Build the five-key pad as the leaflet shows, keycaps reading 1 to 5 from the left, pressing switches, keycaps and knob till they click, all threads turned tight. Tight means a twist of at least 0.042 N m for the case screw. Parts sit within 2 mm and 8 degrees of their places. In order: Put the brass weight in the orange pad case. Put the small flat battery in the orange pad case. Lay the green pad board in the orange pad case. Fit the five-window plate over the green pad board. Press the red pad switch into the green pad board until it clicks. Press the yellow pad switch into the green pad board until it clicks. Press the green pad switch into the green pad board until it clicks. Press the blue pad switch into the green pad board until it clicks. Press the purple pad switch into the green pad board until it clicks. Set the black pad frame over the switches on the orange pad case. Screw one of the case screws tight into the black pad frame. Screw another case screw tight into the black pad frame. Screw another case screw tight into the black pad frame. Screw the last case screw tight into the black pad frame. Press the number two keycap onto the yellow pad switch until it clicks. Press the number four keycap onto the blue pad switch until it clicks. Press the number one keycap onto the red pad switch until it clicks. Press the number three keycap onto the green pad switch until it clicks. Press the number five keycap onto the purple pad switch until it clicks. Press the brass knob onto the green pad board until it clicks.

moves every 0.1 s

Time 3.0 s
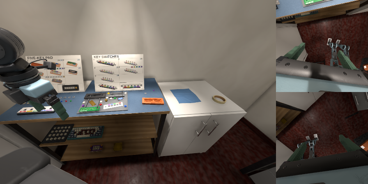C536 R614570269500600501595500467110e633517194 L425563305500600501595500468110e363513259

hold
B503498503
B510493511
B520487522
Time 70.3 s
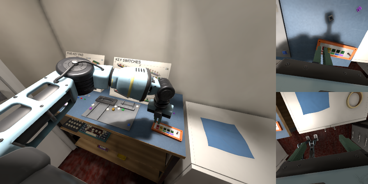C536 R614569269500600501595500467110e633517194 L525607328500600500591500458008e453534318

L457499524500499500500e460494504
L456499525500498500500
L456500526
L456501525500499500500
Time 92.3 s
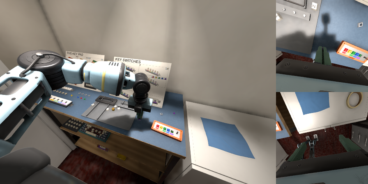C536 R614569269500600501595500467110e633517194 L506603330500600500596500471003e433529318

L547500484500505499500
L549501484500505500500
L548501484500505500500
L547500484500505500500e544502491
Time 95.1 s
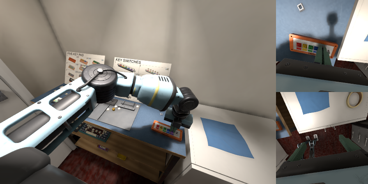C536 R614569269500600501595500467110e634517195 L546612318501600500591499458003e472538313

L500513500e501505500
L500508500
L500504500
L500502500
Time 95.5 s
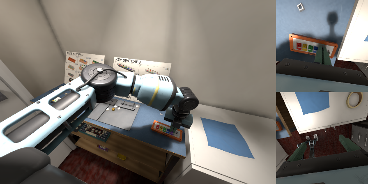C536 R614569269500600501595500467110e633517194 L546612317501600500591499458003e472538312

hold
hold
hold
L500502500500500500510
L500502500500500500506
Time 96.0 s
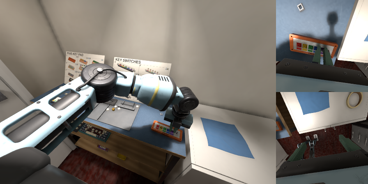C536 R614569269500600501595500467110e633517194 L546612317501600500591499458013e472538312

hold
L499502500
L499501500
L500495500
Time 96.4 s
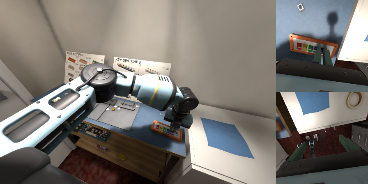C536 R614569269500600501595500467110e633517194 L546611317501600500591499458008e471538312

L498488501
L487486508500495500500
L473490515500489500500
L462494522500484500500e466488510
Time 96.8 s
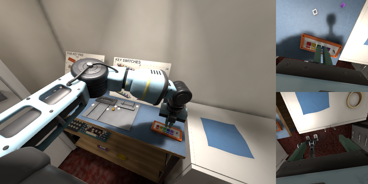C536 R614569269500600501595500467110e633517194 L538606322501600500595499468008e465535315

L456498526500481500500
L454499527500480500500
L453501527500479501500
L454500527500478501500e461497504
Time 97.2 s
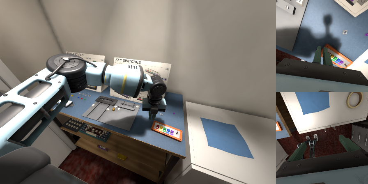C536 R614570269500600501595500467110e633517194 L517606334501600501600499499008e447532319

L453500527500477500500e461497502
L454500526500477500500e463498500
L454499527500476500500e465497498
L453501527500476500500e467499497
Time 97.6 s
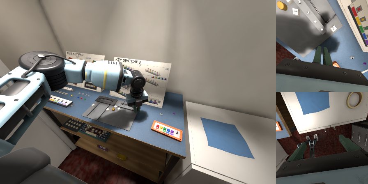C536 R614569269500600501595500467110e633517194 L497606346501600500594499535008e430530319

L453500527500476500500e468500496
L454500527500476500500e470501495
L454500527500476500500e473502494
L454500527500477500500e475503494
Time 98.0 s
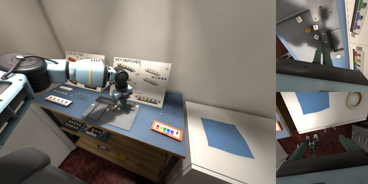C536 R614569269500600501595500467110e633517194 L476606358501600501574499567008e416531316

L454500527500477501500e478503494
L454501527500478501500e481504494
L454500527500479500500e483504495
L454500527500480500500e486506494
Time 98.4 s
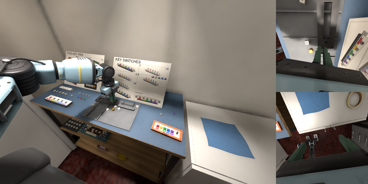C536 R614569269500600501595500467110e633517194 L455606370501600500548499588008e407532314

L456502526501482500500e489507497
L467508519501487500500e495507500
L481513510500492501500
L492508505
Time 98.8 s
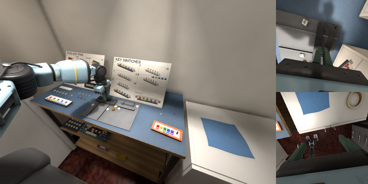C536 R614569269500600501595500467110e633517194 L443609377501600501531499595008e404535313

hold
hold
hold
L500500500500500500540
L500500500500500500540
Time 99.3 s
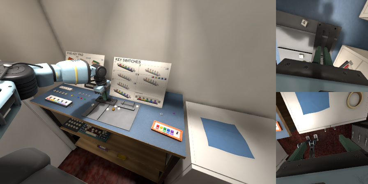C536 R614569269500600501595500467110e633517194 L443609378500600501532499595016e404536313

L500500500500500500540
L500500500500500500540
L500500500500500500528
hold
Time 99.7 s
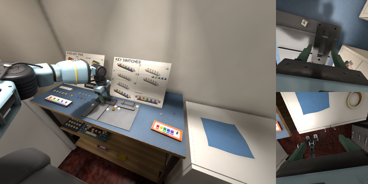C536 R614569269500600501595500467110e633517194 L443609378500600501532499595066e404536313

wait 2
L500501500
L500502501
L501504501
L501505500
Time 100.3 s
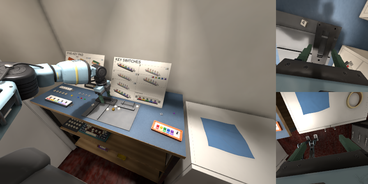C536 R614569269500600501595500467110e633517194 L443610378500600501532499595066e405536314

L500506500
L500505500
L500503500
hold
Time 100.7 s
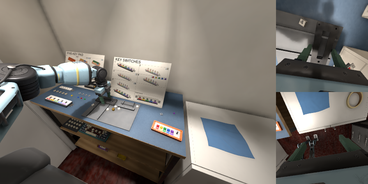C536 R614569269500600501595500467110e633517194 L443612378500600501532499595066e405537314

hold
L500500500500500500495
hold
L500500500500500500495
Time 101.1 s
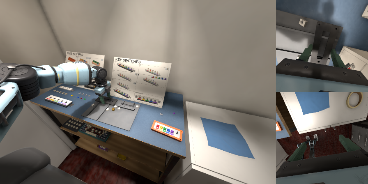C536 R614569269500600501595500467110e633517194 L443612378500600501532499595061e405537314

hold
hold
L500495500
L501490499500500500495
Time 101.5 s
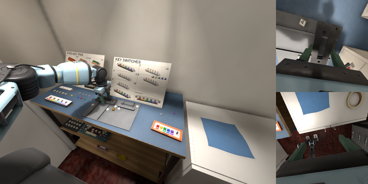C536 R614569269500600501595500467110e633517194 L443611378500600501532499595059e405537314

L508484494
L518482488500501500500
L530487481e504488500
L538495476500501500500e507490502
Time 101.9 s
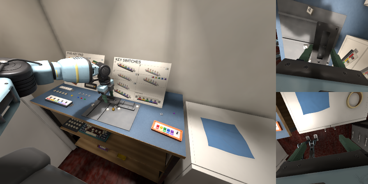C536 R614569269500600501595500467110e633517194 L453605371500600501533499595059e405533313

L542499474500502500500e511493502
L542500473e515492504
L542500473500502499500
L542499473
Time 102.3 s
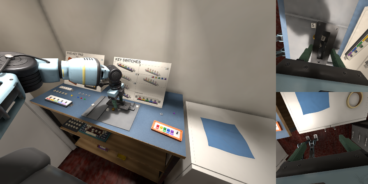C536 R614569269500600501595500467110e633517194 L472605359501600501535499594059e411530315

L543499473499502500500
L543500473e525494505
L543500473500502500500e528494505
L543499473e528495504
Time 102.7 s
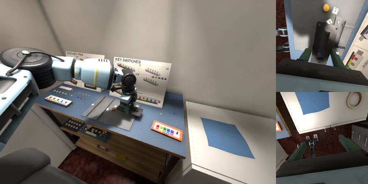C536 R614569269500600501595500467110e633517194 L491605347500600501538499593059e422527317

L542499474500501500500e529496503
L542500473500502500500e533495502
L542501473500502500500
L543499473500502499500
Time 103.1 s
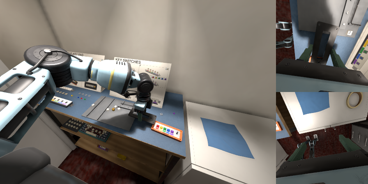C536 R614569269500600501595500467110e633517194 L510606335500600501540499592059e437526318

L542500473
L542500474500501500500e539500496
L541500474500502500500e539499494
L539501475e535501493
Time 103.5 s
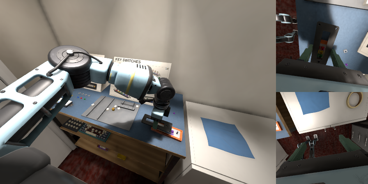C536 R614569269500600501595500467110e633517194 L528605323500600500542499591059e453527316

L530503481e529503494
L519506488
L509504494
L503501498500501500500
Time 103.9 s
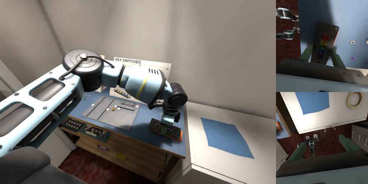C536 R614569269500600501595500467110e633517194 L535608318500600500542499591059e462528314

hold
hold
L507500503
L513500504
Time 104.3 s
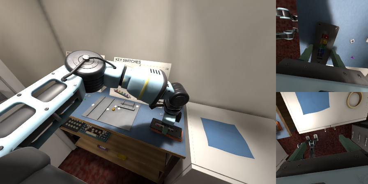C536 R614569269500600501595500467110e633517194 L538608319500600500543500590059e464529314

L510502502
L504504501
L500505500
L500505500
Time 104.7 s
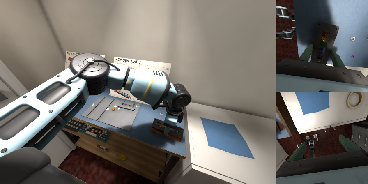C536 R614569269500600501595500467110e633517194 L539609319500600500543500590059e467531313

L500506500
L500507500
L500506500
L500505500
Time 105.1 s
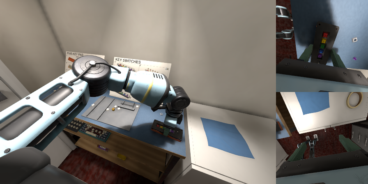C536 R614569269500600501595500467110e633517194 L539612319500600500543499590059e467533313

hold
hold
L500501500500500500510
L500501500500500500507
hold
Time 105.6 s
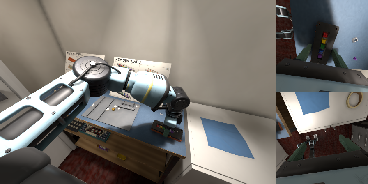C536 R614569269500600501595500467110e633517194 L539613319500600500543499590066e467533313

hold
hold
L500496500
L498492501
L489488507500497500500
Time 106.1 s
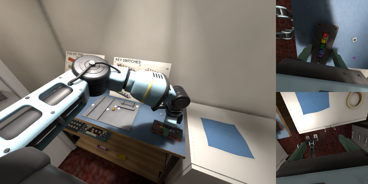C536 R614569269500600501595500467110e633517194 L539611320500600501543499590066e466532314

L478486514500494500500e478488505
L466490522500491499500e468487508
L458497527500489500500e462493508
L455499529500488500500e460498507
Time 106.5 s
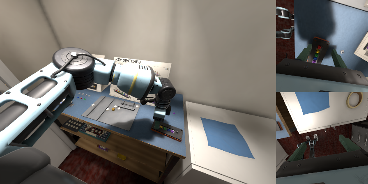C536 R614569269500600501595500467110e633517194 L526607328501600501531499595066e453528317

L454500530500488500500e461498505
L454500529499487500500e462499503
L455500529500487500500e463500501
L456500529500487500500e465500499
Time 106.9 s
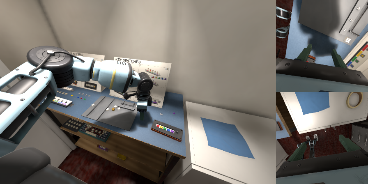C536 R614569269500600501595500467110e633517194 L505607342501600500512499599066e436527318

L456500529500487500500e469500498
L455500529500487500500
L455500529500488501500
L455501530500489501500
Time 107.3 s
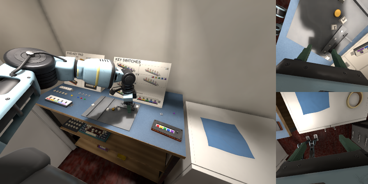C536 R614569269500600501595500467110e633517194 L485607355501600500492500600066e422528317

L459502527500490500500e479504496
L468505521500492500500e485504497
L479507514501495500500e491505499
L490506507e496503500
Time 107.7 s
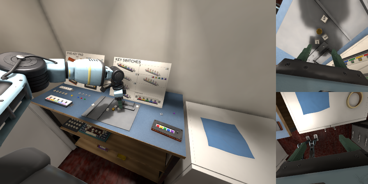C536 R614569269500600501595500467110e633517194 L471609364501600501480500598066e415531316

hold
hold
hold
L500500500500500500460
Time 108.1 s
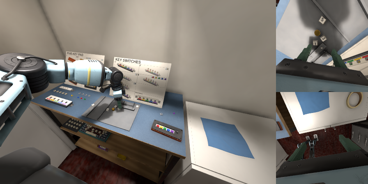C536 R614569269500600501595500467110e633517194 L470609365501600501480499598066e415531316

L500500500500500500460
L500500500500500500460
L500500500500500500468
hold
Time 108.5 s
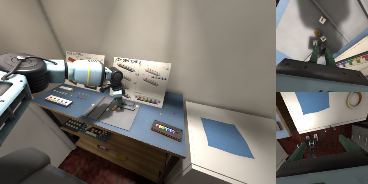C536 R614569269500600501595500467110e633517194 L470610365501600501480499598015e415531316

hold
hold
L500501499
L500502499
L500504500
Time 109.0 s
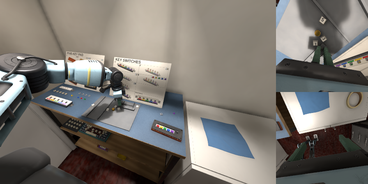C536 R614569269500600501595500467110e633517194 L470610365501600501480499598012e415531316

L500506500
L501506500
L501504500
L500502500
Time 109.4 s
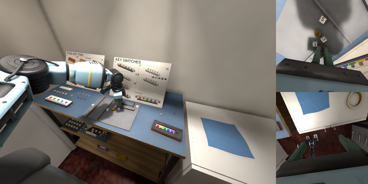C536 R614569269500600501595500467110e633517194 L470612365501600501480499598012e415532316

hold
hold
hold
L500500500500500500488
hold
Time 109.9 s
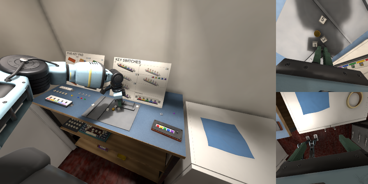C536 R614569269500600501595500467110e633517194 L470612365501600501480499598006e415532316

hold
hold
L500496500
L500489500
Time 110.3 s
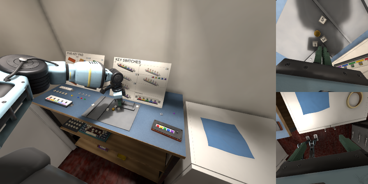C536 R614569269500600501595500467110e633517194 L470611365501600501480499598005e415532316

L505483496500502500500
L514483488499504500500
L524487480500507501500
L533494473500510501500e515489501
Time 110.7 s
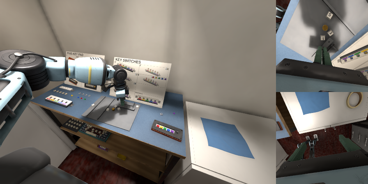C536 R614569269500600501595500467110e633517194 L478605358501600501488499599005e416529316

L538498469500511500500e519490502
L540500467499512500500e522495503
L539501467499513500500e523497503
L539500467500513499500e525498503
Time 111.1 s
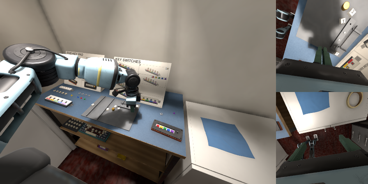C536 R614569269500600501595500467110e633517194 L495604343501600500507500600005e426525317

L540498468500513499500e527497502
L539501467499513500500e531497501
L539501468500512500500
L539502468500511500500
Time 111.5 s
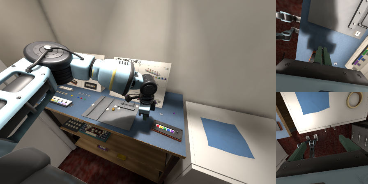C536 R614569269500600501595500467110e633517194 L513605329501600500526500597005e439524317

L533505473500509500500
L521509482500506499500
L511509491
L503505497
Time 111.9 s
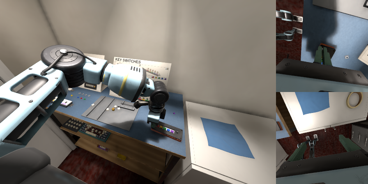C536 R614569269500600501595500467110e633517194 L521608322501600500533499594005e448526317

L500501500500500500500
hold
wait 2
L500500501
L500503501
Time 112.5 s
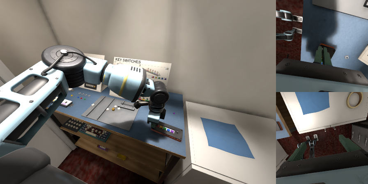C536 R614569269500600501595500467110e633517194 L521608322501600500533499594005e449526317

L500506500
L500506500
L500505500
hold
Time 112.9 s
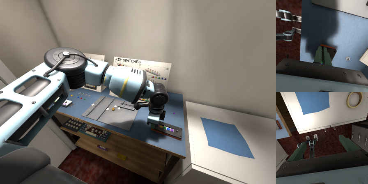C536 R614569269500600501595500467110e633517194 L521610322501600500533499594005e449528317

L500502500
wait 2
L500502500500523500500e501501500
L500502500500546500500
L500502500500554500500
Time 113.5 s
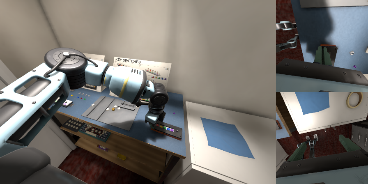C536 R614569269500600501595500467110e633517194 L521610322501600500563499578005e449529318

L500502500500554500500e498508502
L500502500500555500500
L500502500500554500500e500505501
L500502500500555500500
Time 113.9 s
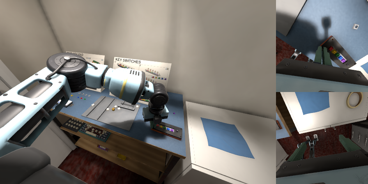C536 R614569269500600501595500467110e633517194 L521610322501600500600499507005e448532318

L500502500500555500500
L501502500500555500500e498506501
L501502500500554500500
L501502500500555500500
